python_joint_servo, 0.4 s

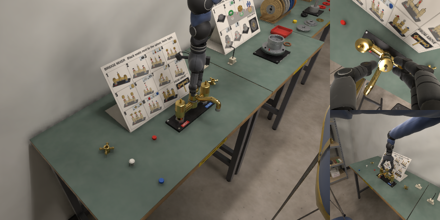R joints 101 52 -125 119 -64 -7 -131, 615 -321 153, 0 1 -100, 25 -97 -1, 42, tips 0 -33 176, 15 32 178, -15 32 178. Torso joints 902. Camera 313 507 844, 34 -64 -69, -88 -47 0
arm.servo_j([1.755, 0.911, -2.173, 2.085, -1.109, -0.121, -2.286])
arm.gripper.move(0.042)
arm.move_thumb(0.000, -0.033, 0.176)
arm.move_index(0.015, 0.032, 0.178)
arm.move_middle(-0.015, 0.032, 0.178)
torso.move(0.902)

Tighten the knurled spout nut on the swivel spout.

arm.servo_j([1.783, 0.899, -2.211, 2.087, -1.089, -0.113, -2.783])
arm.move_thumb(0.000, -0.032, 0.176)
arm.move_middle(-0.015, 0.031, 0.178)
torso.move(0.901)
